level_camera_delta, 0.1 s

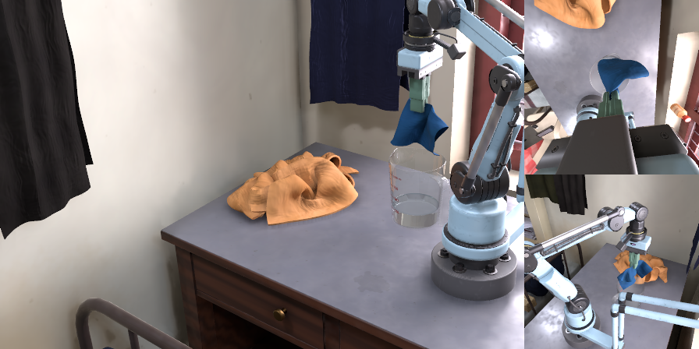R 285 572 1421, 0 100 0, 65 0 76, 2. Camera 839, -3 45 89, 100 7 0

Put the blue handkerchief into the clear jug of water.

R499524499500500500501
